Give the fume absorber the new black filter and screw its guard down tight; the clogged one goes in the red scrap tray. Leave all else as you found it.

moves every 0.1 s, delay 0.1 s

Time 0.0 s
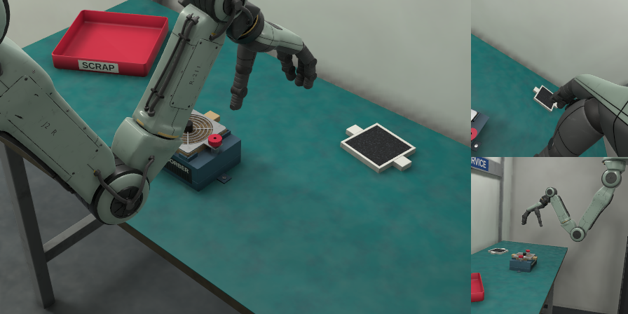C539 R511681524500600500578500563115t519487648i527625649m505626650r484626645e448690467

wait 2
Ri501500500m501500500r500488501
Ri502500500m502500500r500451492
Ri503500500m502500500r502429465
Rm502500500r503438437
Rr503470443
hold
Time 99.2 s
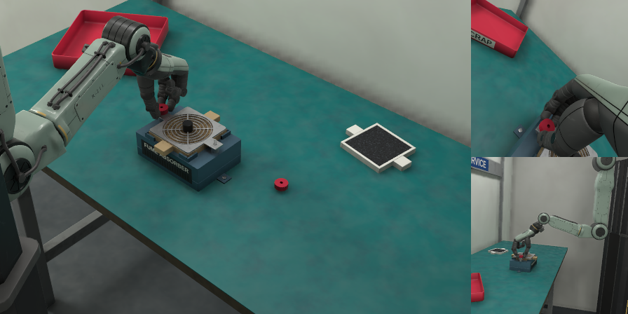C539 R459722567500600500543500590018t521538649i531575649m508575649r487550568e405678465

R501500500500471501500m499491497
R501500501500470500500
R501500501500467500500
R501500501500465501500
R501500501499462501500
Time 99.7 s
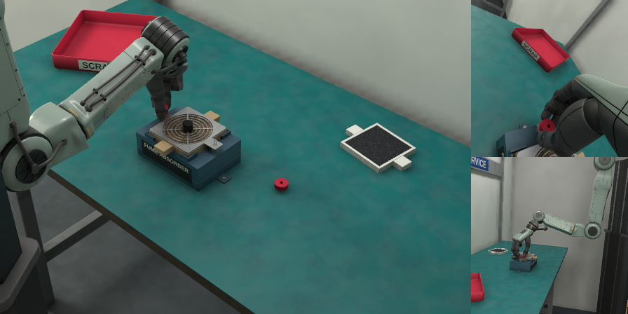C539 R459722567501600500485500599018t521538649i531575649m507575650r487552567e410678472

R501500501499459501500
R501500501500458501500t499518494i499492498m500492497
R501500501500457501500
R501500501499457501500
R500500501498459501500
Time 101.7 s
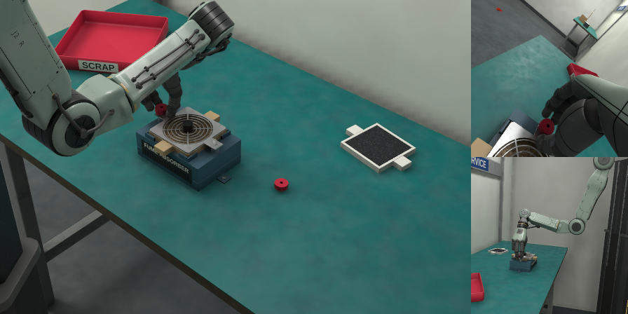C539 R459722567500600499430500571031t520531649i531583650m508581650r487550571e427674489

R499500499501541500500r500499506
R499500500501539500500r500499506
R499500500500537499500
R499500500500535499500m501500500r500499502
R499500500501532499500
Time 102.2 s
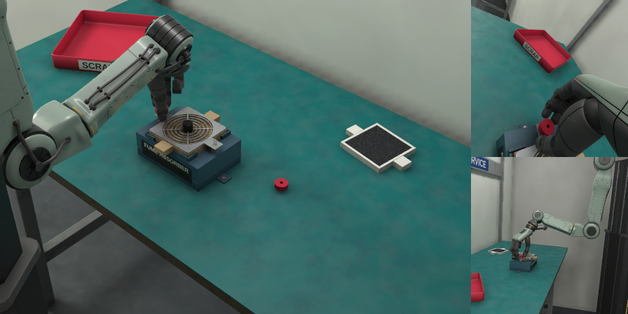C539 R459722567499600499497501600031t520531649i531581650m508581650r487549579e411678474

R499500500501530499500
R499500500500528500500
R499500500500527500500
R500500501500527499500
R500501500500527499500
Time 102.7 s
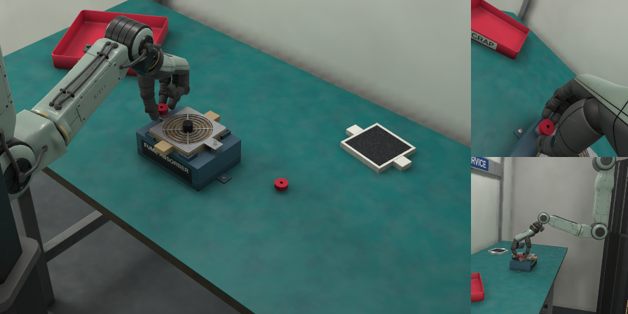C539 R459722567499600500550500587031t520531649i531581650m509581650r487548580e405678465

R500500500500527500500
R499500500500527500500
R499500501499528500500
R500501501499529500500
R500500501500532500500
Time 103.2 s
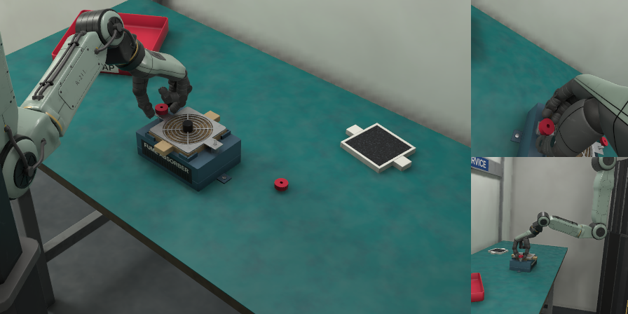C539 R459722567500600500587500550031t520531649i531581650m509581650r487548580e406678467

R499500501500534500500
R500500501499537501500
R500500501499540501500
R500500502499541500500
R500500501499542501500
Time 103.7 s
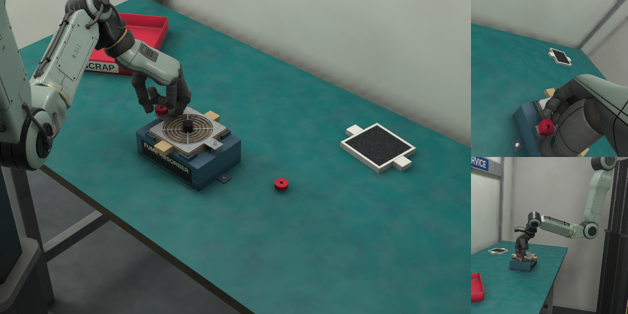C539 R459722567500600501598500482031t520531649i531581650m509581650r487548580e410677482

R500500501499531501500
R500500500499514501500
R500500499
hold
hold
